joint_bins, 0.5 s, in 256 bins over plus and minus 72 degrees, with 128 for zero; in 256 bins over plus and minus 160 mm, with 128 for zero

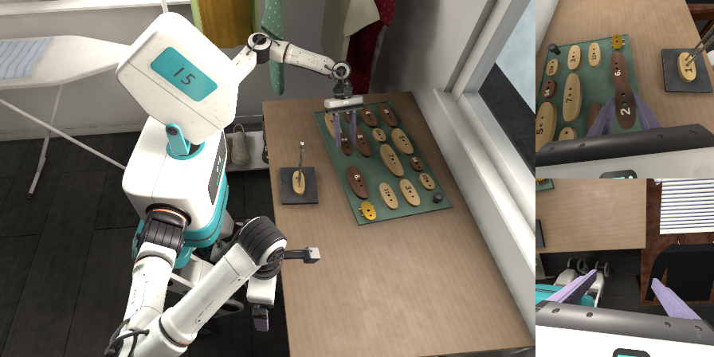R joints 154 66 -114 108 -54 115 -135, 320 -339 1093, 0 0 -100, 0 -100 0, 128. L joints 110 63 -117 80 -48 66 -67, 539 315 886, 17 -54 -82, -95 -30 -1, 44. Torso joints 264. Base. Camera 366 -593 1866, -8 59 -80, 99 11 -2

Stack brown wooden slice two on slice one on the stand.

128 128 128 128 128 128 128 255 149 133 132 153 126 139 149 62 127 128 128 128
